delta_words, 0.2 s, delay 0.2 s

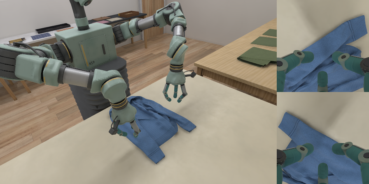R -69 495 405, 15 99 0, -68 10 73, 35, tips 0 -26 147, 22 13 147, -22 13 147. L 145 495 601, -2 99 -15, 67 -10 -74, 35, tips 0 26 146, 22 -13 147, -22 -13 147. Base. Camera 601, -5 59 80, 100 8 0

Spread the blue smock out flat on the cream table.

R right 71 down 33 near 37 tipnear 1 cw 1 tipleft 8 open 1t500500500i500500500m500500500 L right 34 down 33 near 71 tipaway 7 ccw 1 tipright 2 open 1t500500500i501500500m500500500
